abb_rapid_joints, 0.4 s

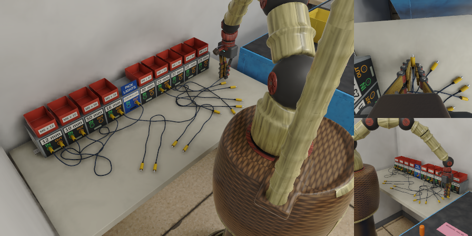R joints 52 54 28 58 0 39 52, 467 -565 43, 0 0 -100, -97 25 0, 11. Torso joints 422. Base. Camera -44 602 883, 43 -60 -68, -82 -57 -2
MoveAbsJ [52.3,54.0,27.8,58.2,0.0,39.4,52.2], vmax, fine, tool0;
g_MoveTo 11.0;
Set_torso [421.8];
Set_base [0.0,0.0,0.0];

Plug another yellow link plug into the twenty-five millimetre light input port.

MoveAbsJ [50.0,52.8,26.3,57.8,-0.1,42.6,16.3], vmax, fine, tool0;
g_MoveTo 0.0;
Set_base [0.1,-0.1,0.0];
